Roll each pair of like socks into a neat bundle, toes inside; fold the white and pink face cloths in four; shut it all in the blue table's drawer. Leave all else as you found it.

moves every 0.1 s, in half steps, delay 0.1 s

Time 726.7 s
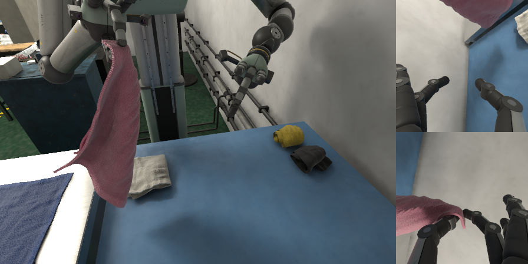C538 R467521336548521415532405495000t500490646i523578645m500507648r477578645e377562417 L519562354454537419486587547046t500533645i523403634m500470647r477403634e580536484

L490534516507498527500
L483534510509498527500i500496497
L479532507511498528500
L478530504511498530500
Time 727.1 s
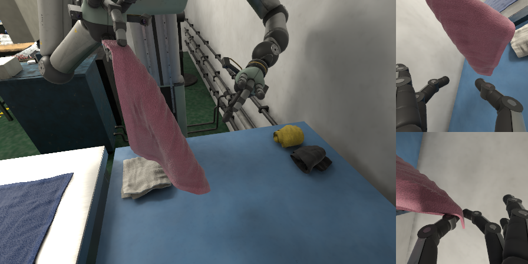C538 R467521336548521415532405495000t500490646i523578645m500507648r477578645e377562417 L517570356448531420468579552046t500533645i523404635m500470647r477402633e575540487

L478532504511498530500i500496496
L478532504511498530500i500496496
L480528505509500527500
L487516503506500516500
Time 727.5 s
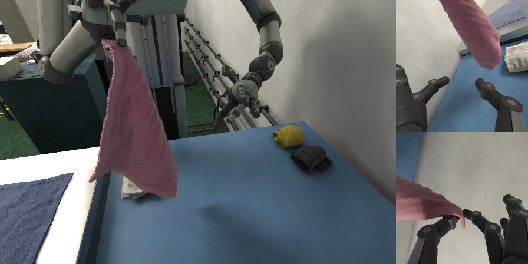C538 R467521336548521415532405495000t500490646i523578645m500507648r477578645e378562417 L513577357443525422451566557046t500533645i523401633m500470647r477402633e570545487

hold
L498500501
L499500504500500500500
hold
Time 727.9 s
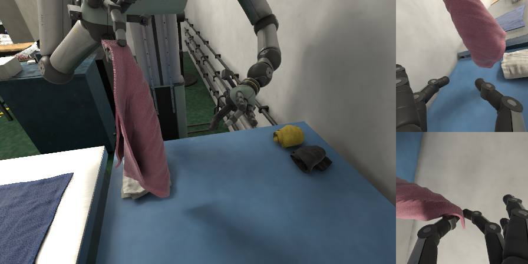C538 R467521336548521415532405495000t500490646i523578645m500507648r477578645e378562417 L512579357442524422448562558046t500533645i523401633m500470647r477402633e569546487

L498498501
hold
L498498501
hold
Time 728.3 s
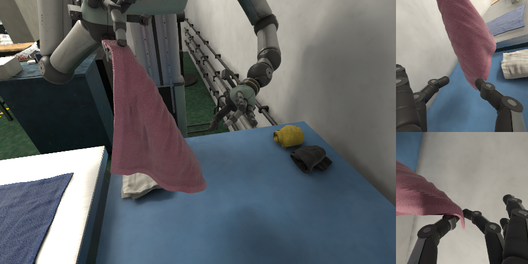C538 R467521336548521415532405495000t500490646i523578645m500507648r477578645e378562417 L512579357442524422448562558046t500533645i523401633m500470647r477402633e569546487

hold
hold
hold
hold
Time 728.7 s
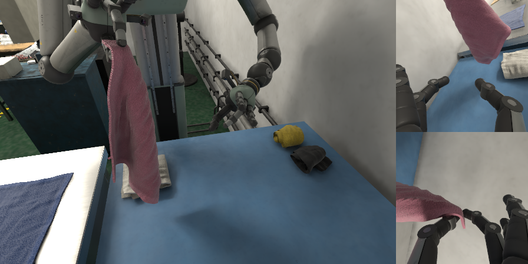C538 R467521336548521415532405495000t500490646i523578645m500507648r477578645e377562417 L512579357442524422448562558046t500533645i523401633m500470647r477402633e569546487

hold
hold
hold
hold
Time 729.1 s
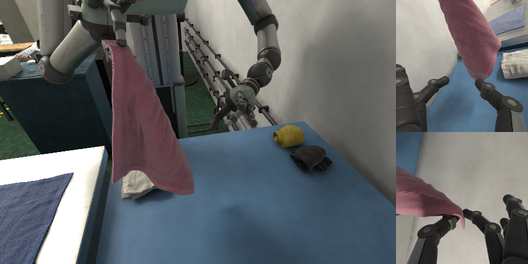C538 R467521336548521415532405495000t500490646i523578645m500507648r477578645e377562417 L512579357442524422448562559046t500533645i523401633m500470647r477402633e569546487

hold
hold
hold
hold
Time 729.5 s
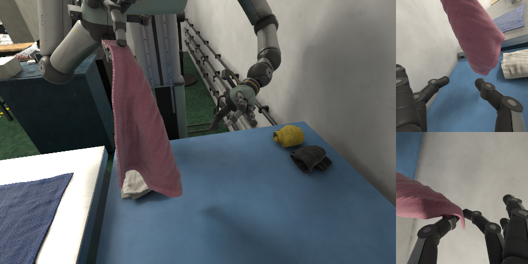C538 R467521336548521415532405495000t500490646i523578645m500507648r477578645e377562417 L512579357442524422448562559046t500533645i523401633m500470647r477402633e569546487

hold
hold
hold
hold
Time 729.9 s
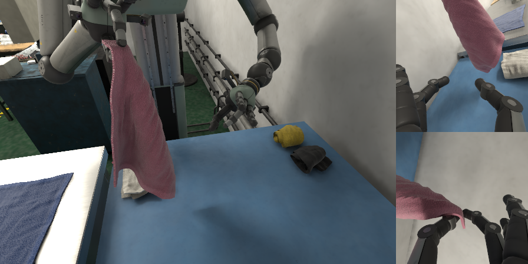C538 R467521336548521415532405495000t500490646i523578645m500507648r477578645e378562417 L512579357442524422448562558046t500533645i523401633m500470647r477402633e569546487

hold
hold
hold
hold
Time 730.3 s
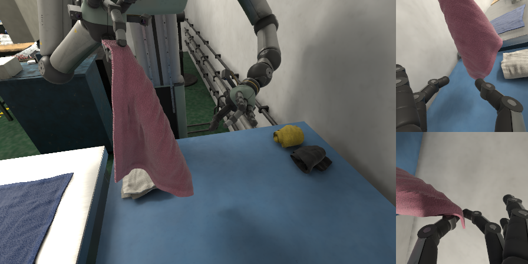C538 R467521336548521415532405495000t500490646i523578645m500507648r477578645e378562417 L512579357442524422448562558046t500533645i523401633m500470647r477402633e569546487

hold
hold
hold
hold
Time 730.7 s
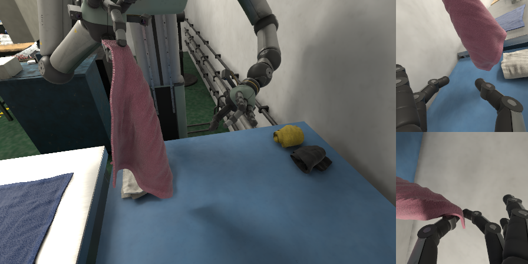C538 R467521336548521415532405495000t500490646i523578645m500507648r477578645e378562417 L512579357442524422448562558046t500533645i523401633m500470647r477402633e569546487

hold
hold
hold
hold
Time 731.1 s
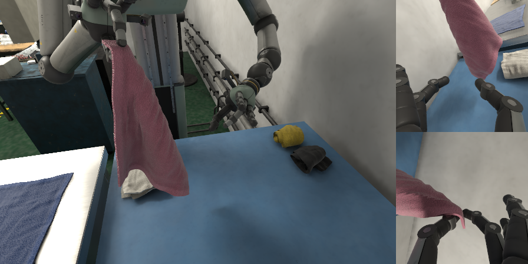C538 R467521336548521415532405495000t500490646i523578645m500507648r477578645e378562417 L512579357442524422448562558046t500533645i523401633m500470647r477402633e569546487

hold
hold
hold
hold
